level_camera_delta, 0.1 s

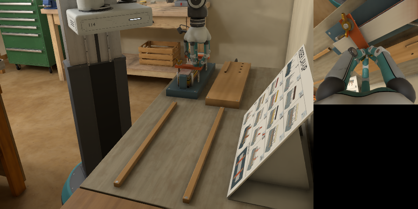R 148 405 1208, 0 100 0, 97 0 -23, 13, tips 0 -8 146, 11 -3 146, 11 14 146, -11 14 146, -10 -3 148. Camera 491, -2 44 90, 100 5 0

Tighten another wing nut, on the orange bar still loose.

R500499501500529500487t500513492i481506487m482489489r512485489l525504484
